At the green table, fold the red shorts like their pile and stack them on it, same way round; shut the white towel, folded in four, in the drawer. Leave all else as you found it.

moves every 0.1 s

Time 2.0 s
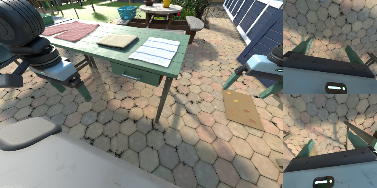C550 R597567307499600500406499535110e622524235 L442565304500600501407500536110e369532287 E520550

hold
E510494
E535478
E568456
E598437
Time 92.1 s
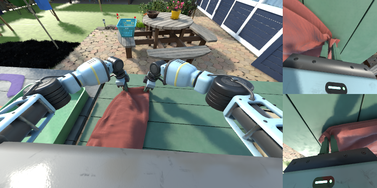C552 R507629359470595508491505401008e571560297 L475629362517598500508498600012e419566301 E503552

R500486492505500499500 L499485492504500500500
R500485491505500500500 L499484492505500500500
R500484491505500500500 L498484491506500500500
R499484489505500499500 L498483489506501500500
R499483488506500499500e515484499 L499483488505501499500
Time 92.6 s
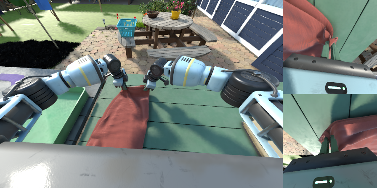C552 R507620354471594518491516402008e581554296 L475620357518598511509487599008e408564299 E503552

R499483487506499500500 L499483488505500499500
R499484486506499500500 L499483486506500500500
R499485485506500499500 L499484486506500500500
R499485486506500499500 L498486486506500499500
R499486486506500500500 L498486486507500499500e484493494
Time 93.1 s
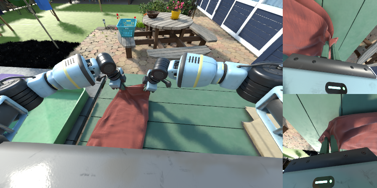C552 R506611347472591529492528404007e588547295 L474611349519595523509475597008e399561295 E503552

R499487486506500500500 L499487486506500500500
R499488487506500499500e507488498 L499488487506500500500
R499489488506500499500 L499489488506500500500
R499491488505500499500 L498491488505500500500
R499492488504500500500 L499492488504500499500
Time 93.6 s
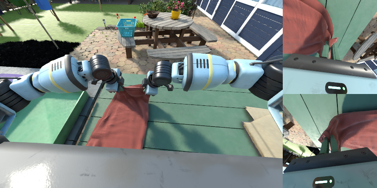C552 R506604340473588539492539408007e593542294 L473604342520592533508465593008e392558292 E503552

R500493490504500500500 L499493490504500499500
R500495495
L500499498
hold
L500500500
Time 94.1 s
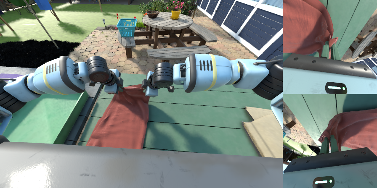C552 R506603338473587542492541409007e594541293 L473603340520591536508462592008e390558291 E503552

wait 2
B499500500
B492500500
R500500499 B479501500
B464501500
B452501500
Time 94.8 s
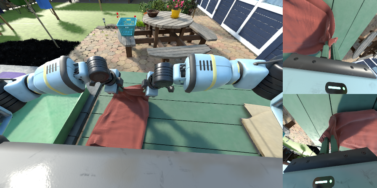C552 R506603337473587541492541409007e594541292 L473603340520591535508463592008e390558290 E503552

B445502500
B443502500
B446501500
B454501500
B465501500
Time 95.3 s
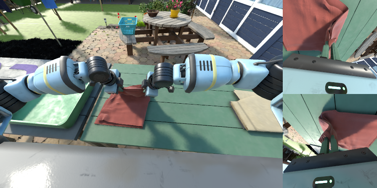C552 R506603338473587542492542409007e594541294 L473603340521591536508462592008e390558292 E503552

B479501500
hold
R500502504500500500500
hold
hold
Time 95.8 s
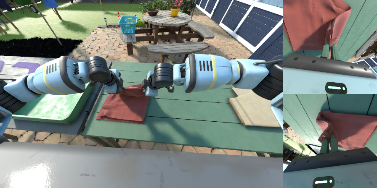C552 R505603338473587542492541409007e593541293 L473603340520591536508462592008e390558290 E503552

hold
hold
hold
hold
hold
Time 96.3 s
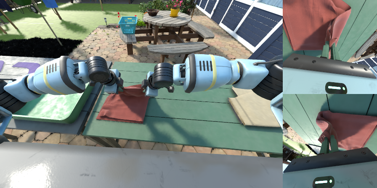C552 R505603338473587542492542409007e594541293 L473603340520591536508462592008e390558291 E503552

hold
hold
hold
hold
R499501495502500500500 L499501495502500500500
R499501490505500500500 L499501490505500500500
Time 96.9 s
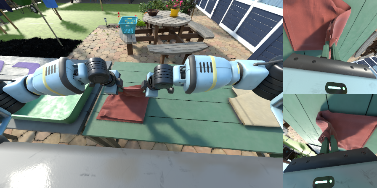C552 R505603336473586544492544410007e594541293 L473603338520590538508460591008e390558290 E503552

R499501487506500499500 L499501488507500499500
R498502487507500499500 L500502487507500499500
R498503486508500500500 L499503486507500499500
R499505485508500499500 L499504486508500499500
R498505485508500499500 L499505486509500500500
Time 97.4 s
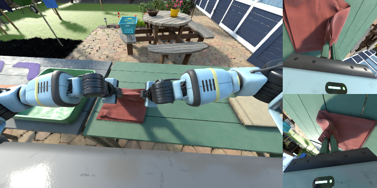C552 R504605329474579556493556418007e594544293 L473605331522583550507447585008e385561286 E503552

R498505484508500500500 L498506485509500500500
R498507484509500499500e496507502 L498507484509500499500
R498508484509500499500 L499508484508500499500
R498509484508500499500 L499510485508500499500
R499511485508500499500 L499511485509500499500
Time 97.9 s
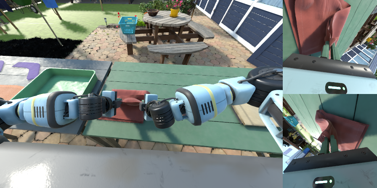C552 R503609320476569568494569428007e591550294 L472610323523574564506434575008e382567281 E503552

R499512486509499499500 L499512485509500500500
R499513486509500500500 L499512486508500500500
R499512487508500500500 L499512487508500499500
R499512487507500499500 L498512487507500499500
R499512488506500499500 L499512488506500499500e499510492
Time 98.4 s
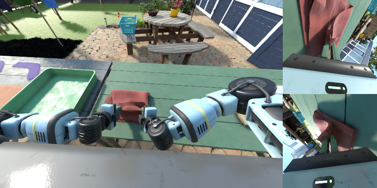C552 R503616313476558578495579439007e586560294 L471617315524563574505423564008e381576275 E503552

R499512489505500500500 L500511490506500499500
R500511491505500500500e491511499 L500511491505500500500
R500511492505500499500 L499511491504500500500
R499510492504500499500 L499510492504500500500
R499510493503500500500 L499509494504500500500
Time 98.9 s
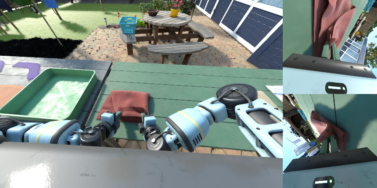C552 R502622308477552582496584446007e582567293 L471622310525556579505418557008e381581271 E503552

R500505497502500500500
L500502499
R500500500 L500500500
hold
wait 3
R500500496 L499500496
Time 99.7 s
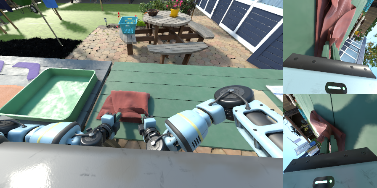C552 R502623307477551583496585447007e581568293 L471623310525555580505417556008e381582270 E503552

R500500492 L499500492
R499500490 L499501490500499499500
R499501490 L499501490
R499501490 L499501490
R499501491 L499501491
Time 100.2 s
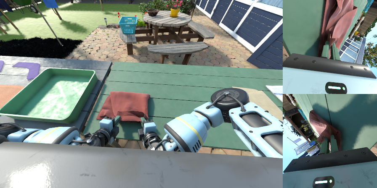C552 R502623302477551583496585447007e579571292 L470624304525555580504417556008e380584268 E503552

R500500495501500500500e496501501 L500500495
R500500498e497498501
Re499499500
hold
hold
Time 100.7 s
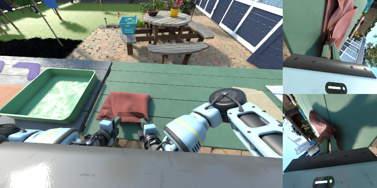C552 R502624301476550583496585448007e578572292 L470624304525555580504417556008e380584267 E503552

hold
R500497501500500500506 L500498500500500501506
R500495501500500500526 L500496501500501501526
R500495501 L500495501
R500495501 L500495501
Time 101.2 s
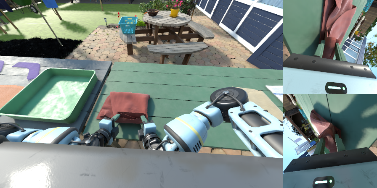C552 R502622301476550583496585447033e579571292 L470623304525555580505417556034e380584268 E503552

hold
L500499500
hold
R500500500
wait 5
B496500500
B484500500
